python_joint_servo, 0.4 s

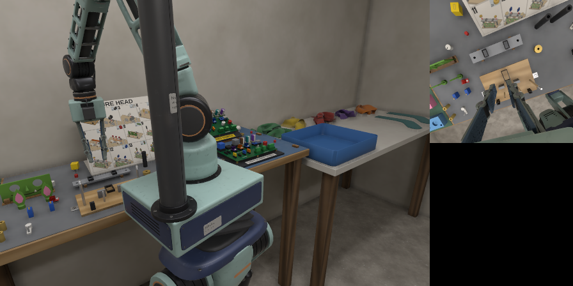R joints -52 16 -38 123 13 45 21, 393 111 144, 0 -1 -100, -27 -96 1, 29. Torso joints 394. Base. Camera -460 376 448, 69 -65 -33, -69 -72 -3
arm.servo_j([-0.905, 0.272, -0.671, 2.151, 0.224, 0.790, 0.365])
arm.gripper.move(0.029)
torso.move(0.394)
base.move(0.000, 0.000, 0.000)

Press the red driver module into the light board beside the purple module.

arm.servo_j([-0.951, 0.534, -0.566, 1.874, 0.373, 0.841, 0.480])
torso.move(0.393)
